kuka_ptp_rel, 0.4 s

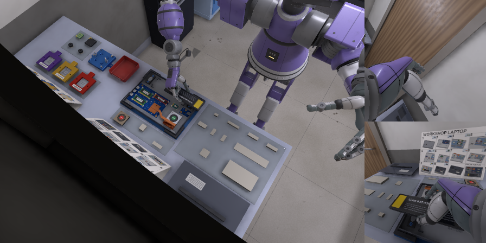R joints 6 94 -35 122 3 -2 114, 342 -258 78, -1 59 -81, 100 0 -1, 33, tips 15 14 124, 15 79 125, 6 45 63, -10 44 55. L joints 84 49 -12 129 42 -101 120, 487 247 576, 79 -56 -24, -56 -82 5, 96, tips 15 12 123, 21 -106 124, 4 -106 125, -13 -107 122. Torso joints 501. Base. Camera 848 133 1089, -35 -28 -90, -58 81 -3

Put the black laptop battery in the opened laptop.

R: PTP_REL {A1 19.46, A2 2.36, A3 -21.98, A4 -8.91, A5 6.59, A6 12.04, A7 -7.64}
R: GRIP(18.1)
